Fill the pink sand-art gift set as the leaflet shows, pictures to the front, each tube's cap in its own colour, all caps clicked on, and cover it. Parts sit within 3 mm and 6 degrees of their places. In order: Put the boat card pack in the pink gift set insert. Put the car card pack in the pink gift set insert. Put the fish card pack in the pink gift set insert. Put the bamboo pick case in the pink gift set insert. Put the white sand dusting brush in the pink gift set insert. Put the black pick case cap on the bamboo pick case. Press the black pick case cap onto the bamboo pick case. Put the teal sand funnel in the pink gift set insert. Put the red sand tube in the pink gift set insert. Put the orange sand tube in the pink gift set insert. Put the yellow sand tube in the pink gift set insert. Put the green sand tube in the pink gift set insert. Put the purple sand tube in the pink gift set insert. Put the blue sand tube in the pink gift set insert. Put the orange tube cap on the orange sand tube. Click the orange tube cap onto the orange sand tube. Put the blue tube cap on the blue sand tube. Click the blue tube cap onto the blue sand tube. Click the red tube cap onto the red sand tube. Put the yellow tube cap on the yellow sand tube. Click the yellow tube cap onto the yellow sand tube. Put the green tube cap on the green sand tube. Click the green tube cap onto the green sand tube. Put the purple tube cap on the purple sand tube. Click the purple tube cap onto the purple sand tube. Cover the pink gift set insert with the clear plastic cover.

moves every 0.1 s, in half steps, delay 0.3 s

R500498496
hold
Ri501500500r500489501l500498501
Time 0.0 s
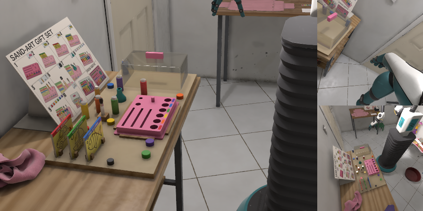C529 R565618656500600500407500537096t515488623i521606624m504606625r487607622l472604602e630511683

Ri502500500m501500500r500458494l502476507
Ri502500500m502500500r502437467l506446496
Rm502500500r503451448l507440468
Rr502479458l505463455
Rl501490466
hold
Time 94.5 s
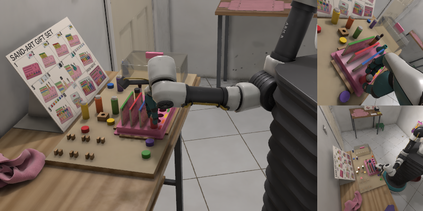C529 R486654517500600500483500599025t515526624i524566625m506565625r490543556l478542551e568627497

R445466547500494498500l500500503
R422488564500488498500r500500502l500500502
R412496572500486500500t500499500m501501500l500500502
R410498576500484502500r500500502
R410498576500484502500r500500502
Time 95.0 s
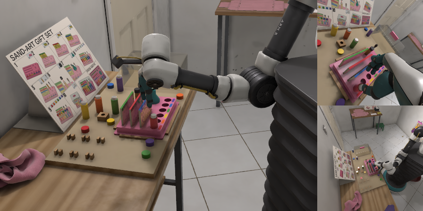C529 R481641521500600500482500598035t515522624i524572625m506572625r490541561l478540556e559624501

R410502574500484502500r500500502l501500501
R408504574500484502500
R410508574500484502500r500499501
R414510572500484502500r500499501l500499501
R435514556500488502500
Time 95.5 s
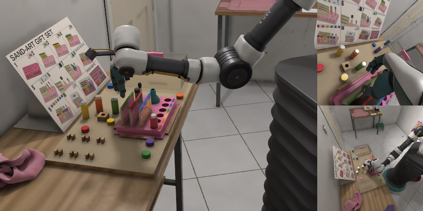C529 R460641538501600500470500596037t515521624i524573625m507573625r490541564l478540558e543615516

R457512535
R480508516
hold
hold
hold
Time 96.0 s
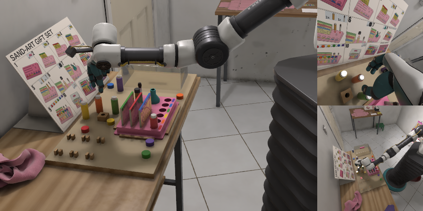C529 R439645556502600499459501591037t515521624i524573625m507573625r490540566l478539560e529601520

R504508498502498502500
R504522498
R504536498
R502542498
R502538498500500502500t500505500i499498500m499498500l501500499
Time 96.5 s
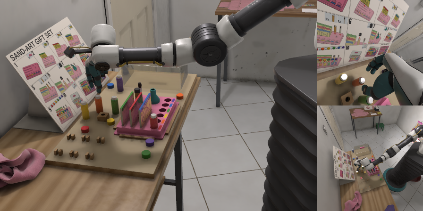C529 R438646556500600500459500591037t515521624i524573625m507573625r490540566l478539560e529600520

R504528498i500495500m500495500l501500500
R504514498i500495500m500495500
Rt500504500i500495500m500495500
Ri500495500m500495500
Rt500504500i500495500m500495500
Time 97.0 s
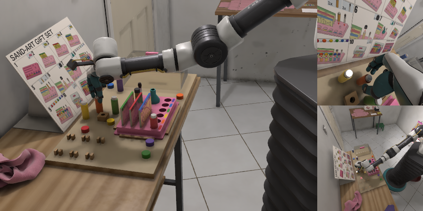C529 R438655556500600500459500591033t515523624i524571625m506572625r490540566l479539559e529601519

Rt500504500i500495500m500495500
Rt500501500i500495500m500495500
Rt500501500i500499500m500499500
Rt500507498i499498499m500498498r500500499l500500499
Rt501512497i499497499m500497498r500500497l500500497
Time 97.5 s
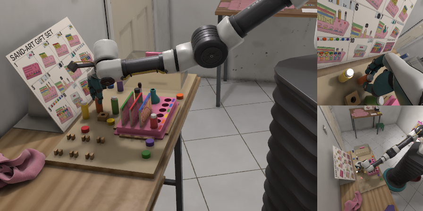C529 R438657556499600500459499591020t515528624i524563625m506564625r490540566l479539560e529601519

Rt501513496i499495498m499495497l501500497
Rt501512497i499494498m499494498r500500497
R504494498r500500497l501501497
Rm500494498
Rr500500497l500500498
